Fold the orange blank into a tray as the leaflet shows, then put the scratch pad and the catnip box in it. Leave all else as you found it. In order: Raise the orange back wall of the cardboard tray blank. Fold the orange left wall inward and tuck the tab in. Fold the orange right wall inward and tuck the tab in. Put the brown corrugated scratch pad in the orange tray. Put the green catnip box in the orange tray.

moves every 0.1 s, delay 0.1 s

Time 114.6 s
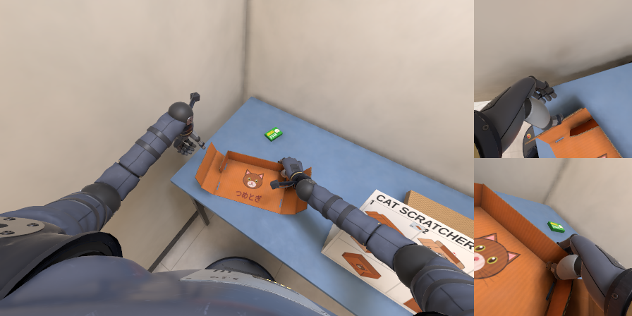C557 R545691354486595529501471596000t518543623i524557625m504551625r488548619l472553610e593618257 L458665367546589496583456467037t515478625i521427626m504425625r487426621l472424609e416617290 E512557

hold
L500500500500500501500
hold
hold
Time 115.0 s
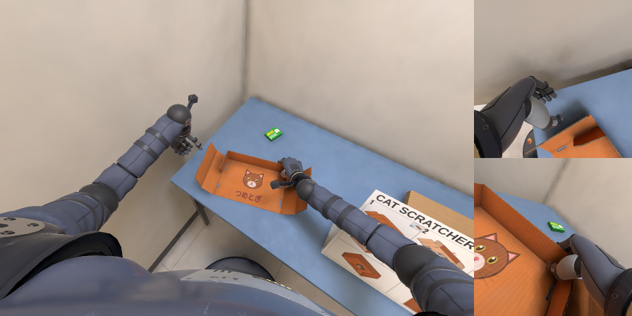C557 R545691354486595529501471596000t518543623i524557625m505551625r488548619l472553610e593618257 L455666368543590497585458467038t515480625i521426626m504426625r487426621l472424609e415617290 E512557

L501512491501498500500
L503522483501497500500t500499500r500501500
L512518483500498499500
L522506489500499499500
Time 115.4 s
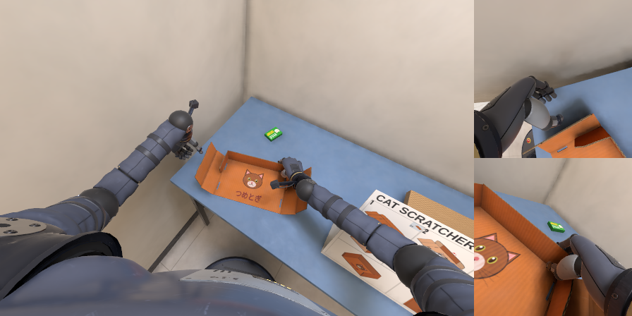C557 R545691354486595529501471596000t518543623i524557625m505551625r488548619l472553610e593618257 L456671364543590499586459469038t515480625i521426626m504426625r487426621l472424609e415619287 E512557

Ri496482491m501486491 L529500492500499498500e513504501
L532498491499500498500t500501500r500499500e514504502
L533498490498500496500e515505501
Ri496481491m502484490 L534499490498500494500t500502500l500499500
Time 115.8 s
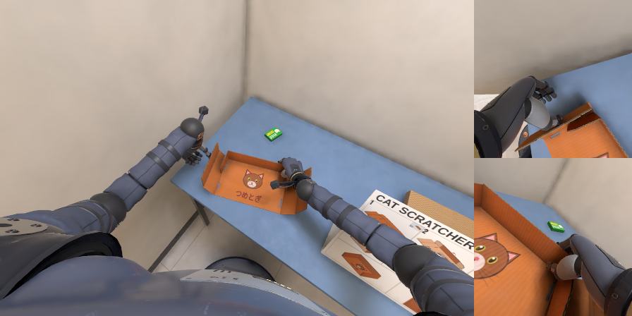C557 R545691354486595529501471596000t518543623i524557624m504551625r488548619l472553610e593618257 L465673360545589499585457470037t515479625i521426626m504426625r487427621l472424609e420621286 E512557

L533501490498500494500t500503500
L530505491t500505500i500498500m500498500r500498500l500497500
Rm501485491r501495498 L524512492501500504500t500506500l500498500
L520517494504500512500t500506500i500498500m500498500r500498500
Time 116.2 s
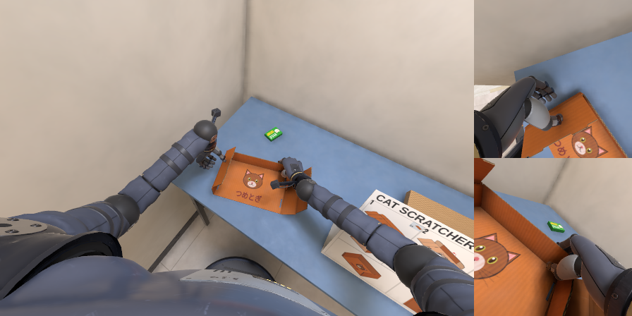C557 R545691354486595529501471596000t518543623i523557624m505551625r488548619l472553610e593618257 L481673356552586497582450471038t515479624i521426626m504426625r487425621l472423609e427624286 E512557

L514519495506500516500
L509519497506500517500t500502500i500501500m500501500r500501500l500501500
L504519498505500516500t500499500
L502519499505500514500t499500500i500504500m500504500r500504500l500503500
